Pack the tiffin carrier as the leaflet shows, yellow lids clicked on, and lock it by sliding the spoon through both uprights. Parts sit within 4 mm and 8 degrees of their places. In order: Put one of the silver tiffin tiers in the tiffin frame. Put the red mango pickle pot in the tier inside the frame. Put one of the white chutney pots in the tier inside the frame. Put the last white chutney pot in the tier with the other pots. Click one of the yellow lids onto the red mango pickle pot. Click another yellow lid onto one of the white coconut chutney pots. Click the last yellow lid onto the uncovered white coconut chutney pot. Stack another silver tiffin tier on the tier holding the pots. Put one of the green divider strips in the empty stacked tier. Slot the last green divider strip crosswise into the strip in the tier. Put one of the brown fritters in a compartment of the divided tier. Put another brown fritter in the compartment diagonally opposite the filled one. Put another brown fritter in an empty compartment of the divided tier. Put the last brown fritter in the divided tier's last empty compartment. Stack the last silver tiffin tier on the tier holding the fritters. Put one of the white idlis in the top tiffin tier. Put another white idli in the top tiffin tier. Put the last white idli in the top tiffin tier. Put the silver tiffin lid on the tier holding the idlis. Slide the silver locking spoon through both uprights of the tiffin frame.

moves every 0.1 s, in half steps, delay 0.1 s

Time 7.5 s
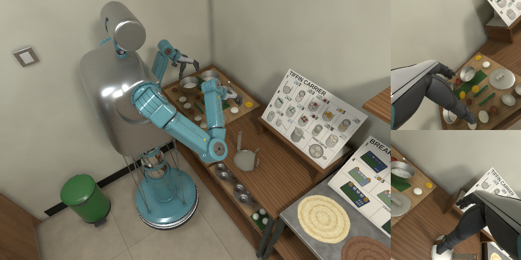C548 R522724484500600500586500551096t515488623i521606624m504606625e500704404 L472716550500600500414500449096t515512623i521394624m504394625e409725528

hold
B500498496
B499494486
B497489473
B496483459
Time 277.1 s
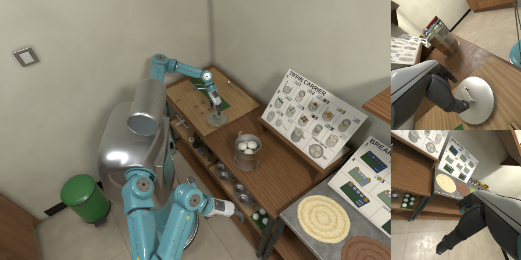C548 R506722343500600500600500497096t515488623i521606624m504606625e449713291 L507776532500600501447499585036t515488624i515419625m506457574e430704559

L507538502499504501500
L507542502499504501500
L504536502
L500530500500502500500
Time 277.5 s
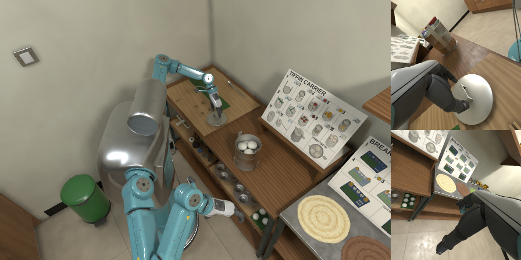C548 R506722343500600500600500497096t515488623i521606624m504606625e449713291 L508782532499600500449500586036t515488624i515419625m506457574e434705560

L500526500
L500514500
hold
hold
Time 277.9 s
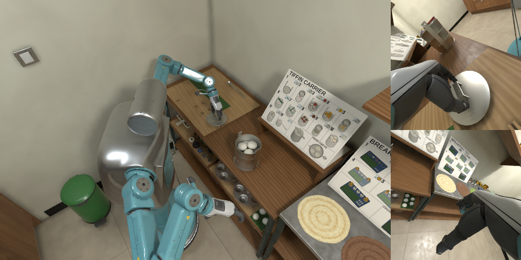C548 R506722343500600500600500497096t515488623i521606624m504606625e449713291 L508787532499600500450500587036t515488624i515419625m506457574e437706559

Lt500497500i500503500
Lt500492500i500508500
Lt500488500i500512500
Lt500489500i500511500
Lt500500499i500502500
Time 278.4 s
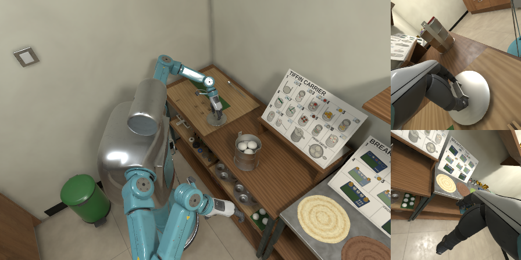C548 R506722343500600500600500497096t515488623i521606624m504606625e449713291 L508787532499600500450500586026t515482624i515425626m506457574e437706559

Lt500494498i501507498m500500499
L500502500t501488498i502513497m500500497
Lt501485498i502515497
L500498500t502483497i502515497m500500497
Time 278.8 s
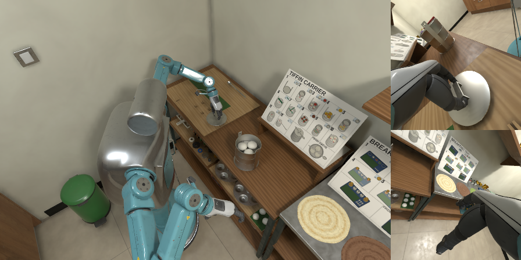C548 R506722343500600500600500497096t515488623i521606624m504606625e449713291 L508787532499600500450500586025t515482624i515427625m506456573e437706559

L500490500i501516497m500500497
L501476499m500500497
L506452492500496500500t501484497m500500497
L511430482500490500500
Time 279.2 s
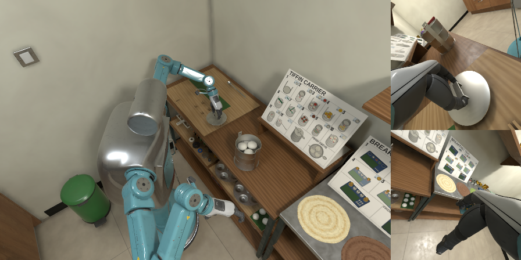C548 R506722343500600500600500497096t515488623i521606624m504606625e449713291 L508785532499600500450500586024t515481624i515427625m506456569e436705559

L519418470500480500500i503516496m500500497
L528416459500468500500
L531422451500464500500m500500497
L531428451499462499500
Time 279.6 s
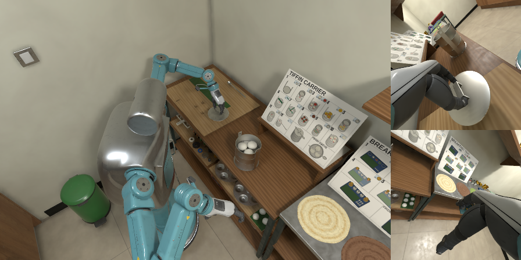C548 R506722343500600500600500497096t515488623i521606624m504606625e449713291 L512769526499600500438499578024t515481624i515428625m506456565e432703559

L530436449499462499500
L530442449497462500500m500499499
L529450448499462501500
L529454448500462500500
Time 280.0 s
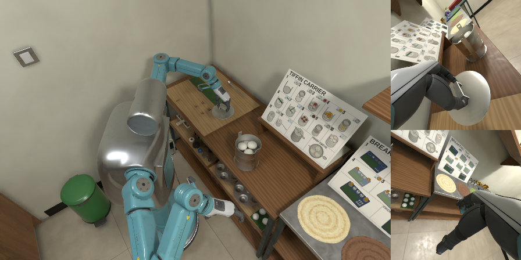C548 R506722343500600500600500497096t515488623i521606624m504606625e449713291 L519755515500600500419500558024t515481624i516428625m506456563e435703559

L529456445499462499500
L529460445499462499500
L529464445499462499500
L529466442499462501500e582498481
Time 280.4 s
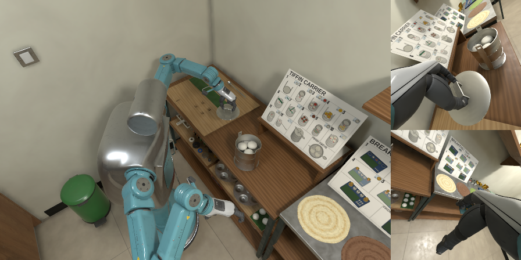C548 R506722343500600500600500497096t515488623i521606624m504606625e449713291 L525745504500600500406500534024t515481624i516428625m506455563e446704558

L528468441499462501500
L528472438500462500500
L528478435500462500500
L529480434500462500500
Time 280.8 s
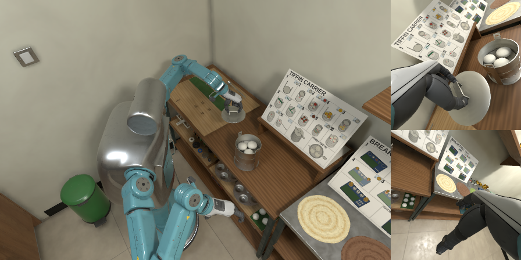C548 R506722343500600500600500497096t515488623i521606624m504606625e448712291 L531739491500600499400500507024t515481624i516428625m506455563e465704553

L530482431499464499500
L528488427499464499500e591484425
L530494422500462500500
L530500417500462500500e582478403
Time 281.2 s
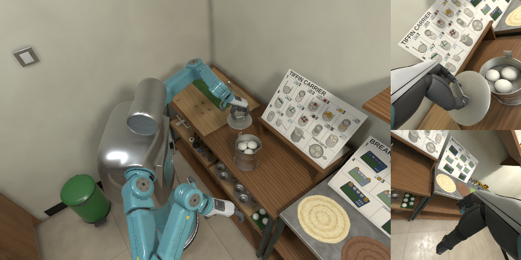C548 R506722343500600500600500497096t515488623i521606624m504606625e449713291 L537735477500600499402500479024t515481624i516428625m506455563e485702539

L528510414500464500500e568462399
L526516415501468499500e554452401
L520518432501476499500e538462416
L513516451499484499500e522474440
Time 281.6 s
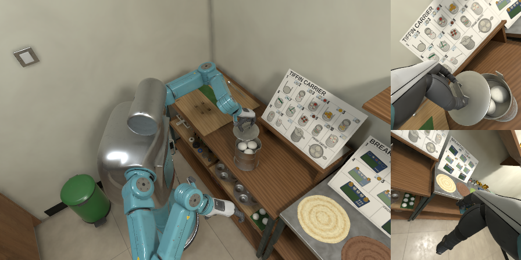C548 R506722343500600500600500497096t515488623i521606624m504606625e449713291 L543737459500600500411500454024t515481624i516428625m506455563e500695518

L506510476499492499500e509484471
L502502493
hold
hold
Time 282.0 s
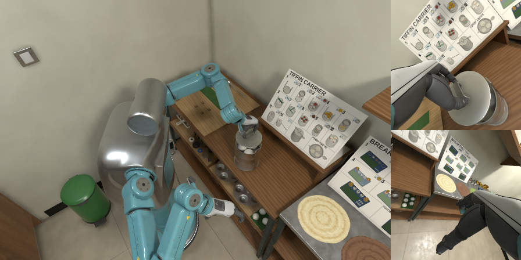C548 R506722343500600500600500497096t515488623i521606624m504606625e449713291 L545739452501600500415501447024t515481624i516428625m506455563e503691510

L501512499501502501500
L501522499503504503500
L501528499504504502500
L500526500
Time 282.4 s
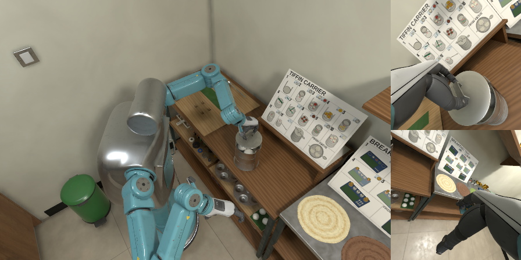C548 R506722343500600500600500497096t515488623i521606624m504606625e449713291 L545742452500600501414500449024t515481624i516428625m506455563e503692509

L500522500
L500520500
L500518500
L500518500
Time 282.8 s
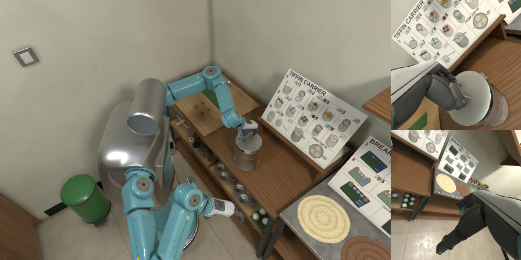C548 R506722343500600500600500497096t515488623i521606624m504606625e449713291 L545747452500600502414501449024t515481624i516428625m506455563e504695509

L500516500
L500516500
L500516500
L499514499
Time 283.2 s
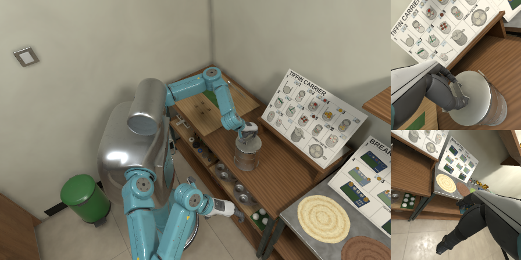C548 R506722343500600500600500497096t515488623i521606624m504606625e449713291 L545751452500600502414501449024t515481624i516428625m506455563e504697509

L499508499
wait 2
Lt502488498i501512498
Lt500496499i500504499
Lt500501500i500499500
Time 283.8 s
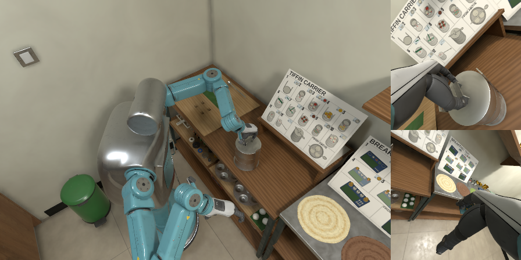C548 R506722343500600500600500497096t515488623i521606624m504606625e449713291 L545753452500600502414501449026t515481624i515426625m506455563e504698509

Lt500501500i500499500
Lt500502500i500499500
Lt500502500i500498500
Lt500505500i500495500m500500502
Lt500504500m500501506
hold
Lm500500506
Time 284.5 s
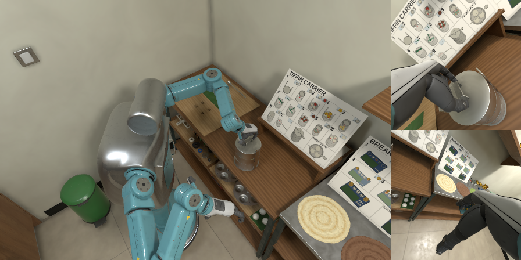C548 R506722343500600500600500497096t515488623i521606624m504606625e449713291 L545753452500600502414501449033t515486624i515421625m506456565e504698509

Lm500500506
L501494501
L501488501m500500503
L500478500
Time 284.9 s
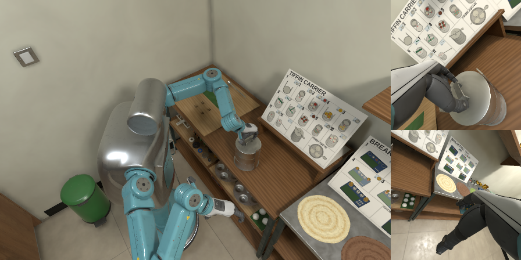C548 R506722343500600500600500497096t515488623i521606624m504606625e449713291 L545752452500600502414501449034t515487624i515420625m506456573e504698509

L500468500e497478503
L500466500e497474500
L500470500
L500482500
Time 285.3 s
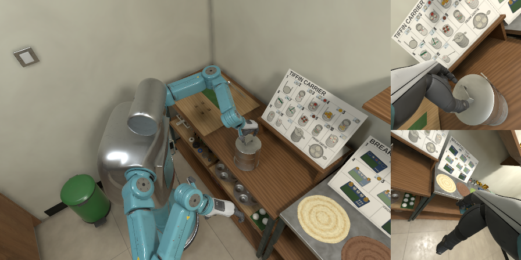C548 R506722343500600500600500497096t515488623i521606624m504606625e449713291 L545745452500600502414501449034t515487624i515420625m506456574e504694509

hold
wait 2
Li500498500m500500501
Lt500506501i502492501m499499512
Lt500515501i504486501m498490532
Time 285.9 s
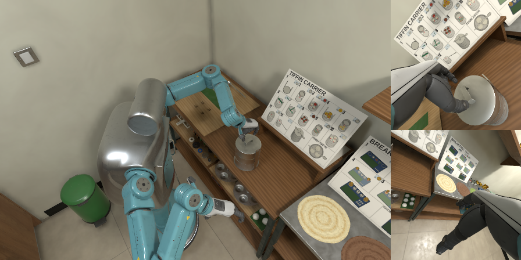C548 R506722343500600500600500497096t515488623i521606624m504606625e449713291 L545744452500600502414501449035t515488624i515419626m506456575e504693509

Lt500521499i507480499m499461546
Lt501518498i506486499m501441536
Li504490498m502456516
Li502495499m502475501
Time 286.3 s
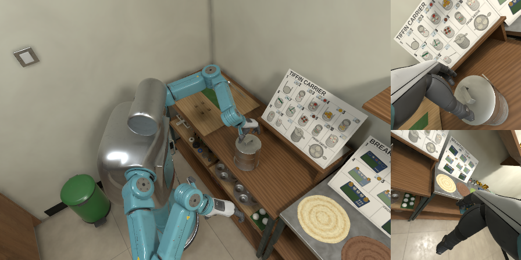C548 R506722343500600500600500497096t515488623i521606624m504606625e449713291 L545744452500600502414501449091t515510624i523397625m505410626e504693509

Lm501489499
hold
L499500511501500501500t500495501i500507501m500509500
L498502534t500489501i500513501m500513500
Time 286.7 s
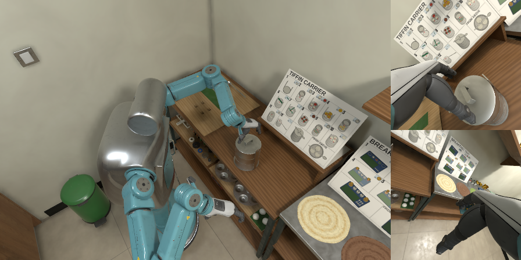C548 R506722343500600500600500497096t515488623i521606624m504606625e449713291 L545744452500600502414501449096t516512623i524395624m507394625e504693509

L498504564504500502500t499486501i500514500m500512500
L498506588505500503500t499487500i500511500m500511500
L497510602505500503500t500488500i500512500m500512500
L496512607507500502500t500488500i500513500m500512500e451504578
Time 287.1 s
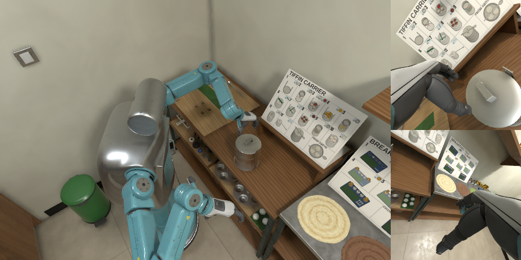C548 R506722343500600500600500497096t515488623i521606624m504606625e449713291 L545745467498600505414501449069t515496624i524412625m507412625e500694519

L496514607508500503500t500488500i500512500m500512500e448502573
L496514607508500503500t500489500i500512500m500512500e445506568
L496516607510500505500t500490500i500511500m500512500e444512563
L496518607511500503500t500491500i500505500m500505500e446512553
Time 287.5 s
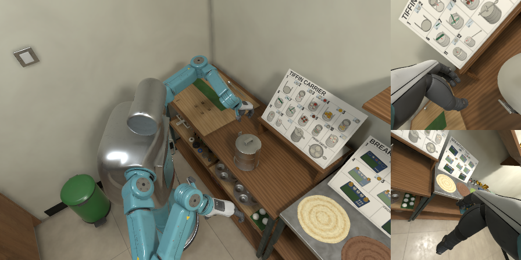C548 R506722343500600500600500497096t515488623i521606624m504606625e449713291 L544748490496599510414502450039t515482624i524428625m507427625e489695535

L497520605510500502500t500497500i500504500m500504500e443514550
L495520606510500502500t500496500e442516546
L496522607511500503500t500499500e445512538
L498522606511500503500t501493498i500504499m500504499
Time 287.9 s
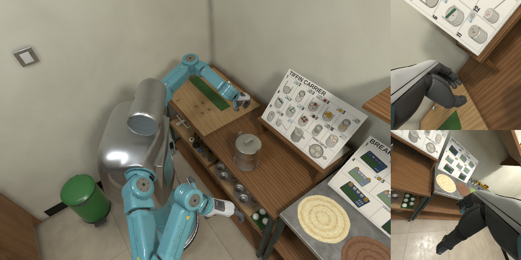C548 R506722343500600500600500497096t515488623i521606624m504606625e449713291 L543752513494598518413504450027t515475625i524434625m507433625e476698546

L497524605511500503500t500498500i500501500m500501500
L495526606511500503500i500499500
L497526605511500503500
L497526605511500503500
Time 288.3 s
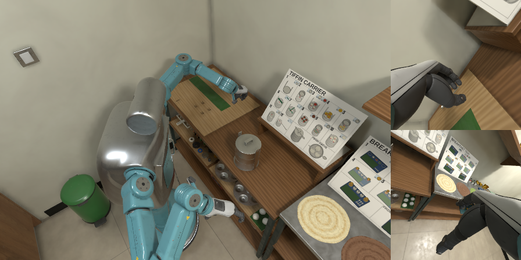C548 R506722343500600500600500497096t515488623i521606624m504606625e448712291 L542757537491596526413505450023t515473624i524434625m507434625e466701552

L497528605510500502500
L497530605510498502500
L497530605511500503500
L495530603511500503500
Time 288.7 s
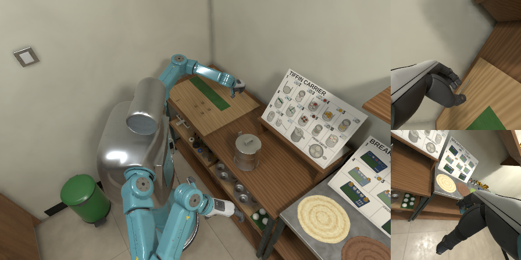C548 R506722343500600500600500497096t515488623i521606624m504606625e448712291 L542763559488594532413506450024t515473625i524434625m507434625e458704555

L495532603510500502500
L497534602508500503500
L497536602508500503500
L497536602508500500500e511506498
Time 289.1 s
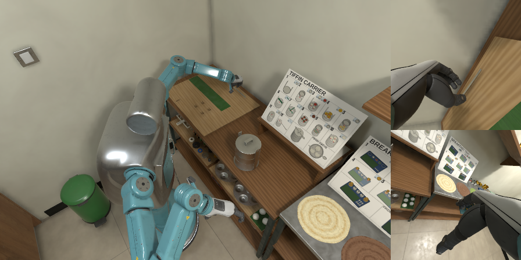C548 R506722343500600500600500497096t515488623i521606624m504606625e448712291 L541770582485591539413507451024t515473625i524434625m507434625e456706556

L497536599508500500500e519506494
L500534596507500502500e528512489
L498532582506500500500e532516488
L498526561e526514487
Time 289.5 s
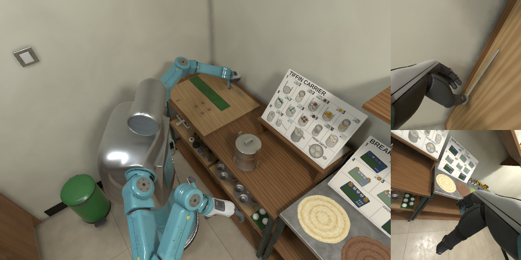C548 R506722343500600500600500497096t515488623i521606624m504606625e449713291 L540778603483589543413508451024t515473625i524434625m507434625e460708554

L501518537503502500500
L500508516
hold
hold
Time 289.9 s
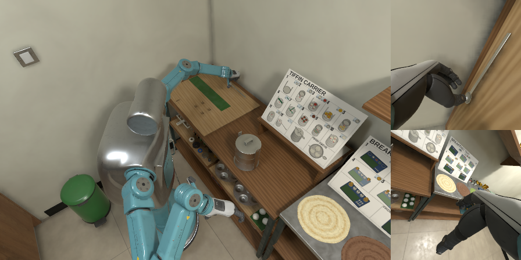C548 R506722343500600500600500497096t515488623i521606624m504606625e448713291 L540781610484588545413509452024t515473625i524434625m507434625e465710552

hold
L503518503499498499500
L504536504499496499500
L505542503
L503536503500498497500
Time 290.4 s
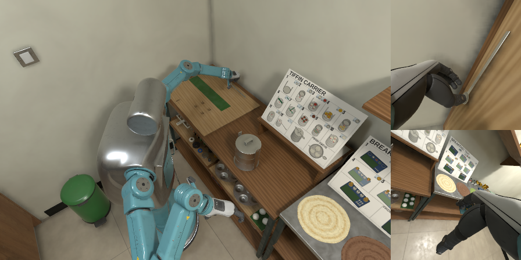C548 R506722343500600500600500497096t515488623i521606624m504606625e448713291 L540785611484588544413509451024t515473625i524434625m507434625e467712551

L499530501
L499524501
L501514499
hold
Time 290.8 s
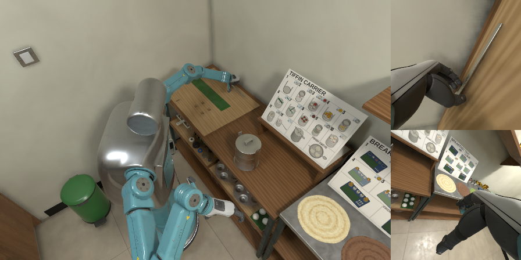C548 R506722343500600500600500497096t515488623i521606624m504606625e448713291 L540791611485588544414510450024t514473624i524434625m507434625e470716549

hold
Lt502496500i500502500m500503500
Lt501494500i500504500m500505500
Lm500505500
Lt501494500i501505500m500505500
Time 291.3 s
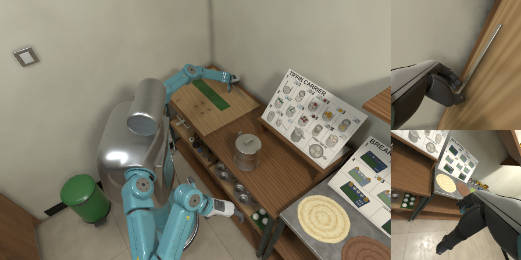C548 R506722343500600500600500497096t515488623i521606624m504606625e448713291 L540791611485588544414510450018t514469625i523435625m507438625e470716549

Lt501495500i501505500m500505500
Lt500495500i500506500m500505500
Lt500495500i500507499m500505500
Lt500495500i500508499m500505500
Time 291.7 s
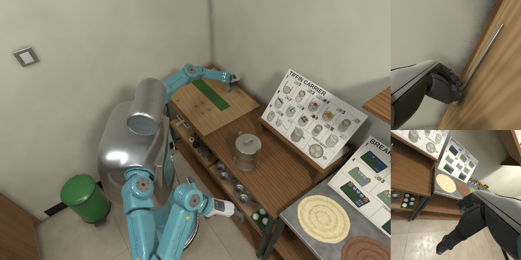C548 R506722343500600500600500497096t515488623i521606624m504606625e448713291 L541791611485588545414511450008t515464625i524437626m507444625e470716549

Lt500500499i500508499m500501500
Lt500500499i500507499
Li500507499m500500499
Lt501497499i500503499m500502499
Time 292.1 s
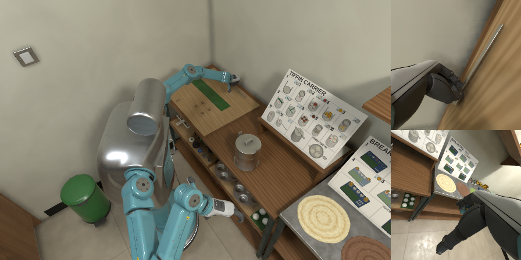C548 R506722343500600500600500497096t515488623i521606624m504606625e448713291 L541791611485588545414511450005t515464624i524443626m507445626e470716549

Lt501493498i499504498m500504498
Lt501490497i499505497m499505498
Lt501490497i499506498
L497502500t502489497
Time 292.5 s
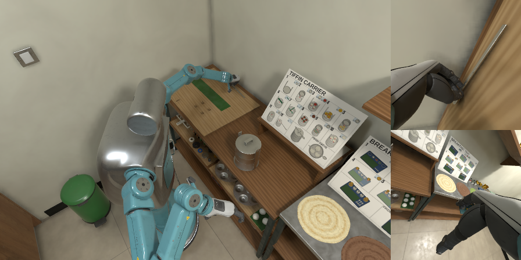C548 R506722343500600500600500497096t515488623i521606624m504606625e448713291 L541791611485588545414511450002t515463624i524444625m506446625e470716549

L496492498
L486474494m500505498
L475460484499500501500t501492498
L452468470497500500500t501494498i498505498m500504498
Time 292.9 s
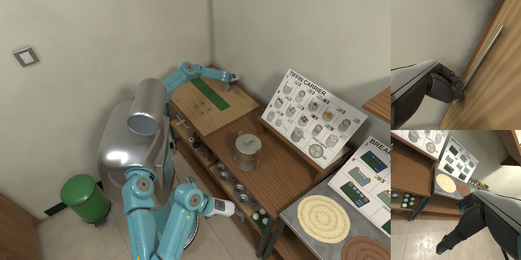C548 R506722343500600500600500497096t515488623i521606624m504606625e449713291 L539787610484588544414510450001t515461624i524443626m506446625e467714551

L435488456495500497500
L433510455495500497500t501492497i499506498
L443526460496500498500t501490497i499506498m500505498
L466536477497500500500
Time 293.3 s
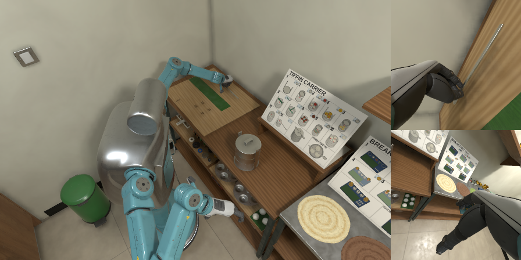C548 R506722343500600500600500497096t515488623i521606624m504606625e448713291 L526786601486590542414510450002t515462624i524444626m506446625e451709557

L486538494t501492498i499505498
L497524500t501494498m499504498
L499512499
Lt502491497
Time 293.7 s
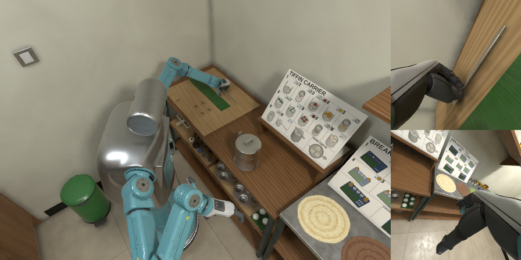C548 R506722343500600500600500497096t515488623i521606624m504606625e448712291 L523791599487590542414511450002t515462624i524444625m506447625e448710558

Lt502490497
Lt502489497
L497514500
L497516500497500500500m500504499
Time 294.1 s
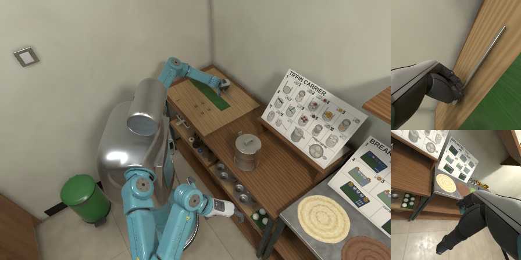C548 R506722343500600500600500497096t515488623i521606624m504606625e448713291 L523791599487590542414510450002t515463624i524445625m506447624e449710558

L497520500
L497522500496498501500
hold
hold
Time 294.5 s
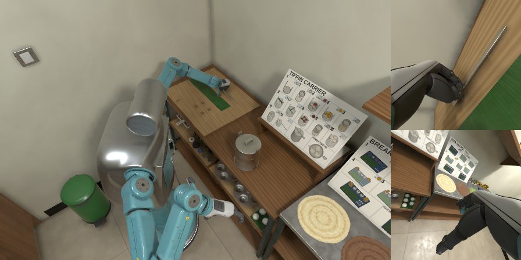C548 R506722343500600500600500497096t515488623i521606624m504606625e448712291 L523791599487590541415511449002t515463625i524445625m506447624e449710558

L501504501500500500500
hold
hold
hold
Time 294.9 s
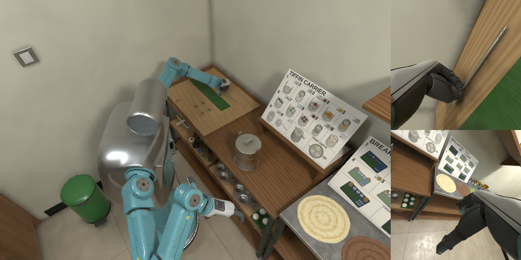C548 R506722343500600500600500497096t515488623i521606624m504606625e448713291 L524791600487590541415511449002t514462624i524444625m506447625e448710558

Li498506498
L501502501
hold
hold
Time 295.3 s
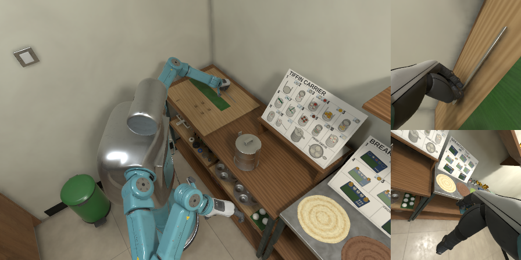C548 R506722343500600500600500497096t515488623i521606624m504606625e448713291 L524791600487590541415511449002t514462624i524444625m506447625e448710558

L500502500i499506498m499505497
hold
L500500500
hold
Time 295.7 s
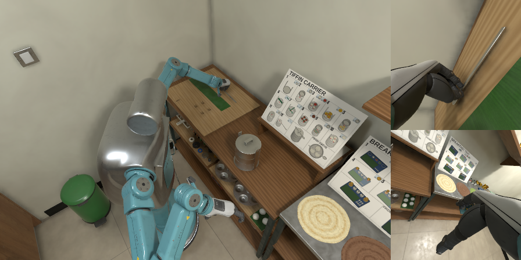C548 R506722343500600500600500497096t515488623i521606624m504606625e448713291 L524791600487590541415511449002t514462624i524444626m506447625e448710558

hold
hold
Lt501494498i499504499m500503498
Lt500498500i500501500m500501500
Lt500501500i500499500m500499500
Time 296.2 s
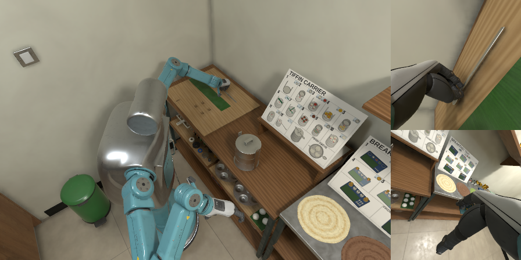C548 R506722343500600500600500497096t515488623i521606624m504606625e448713291 L524791600487590541415511449002t514462624i524444626m506447625e448710558

Lt500501500i500499500m500498500
Lt500502500i500498500m500497500
Lt500503500i500498500m500497500
Lt500506499i500494499m500493500
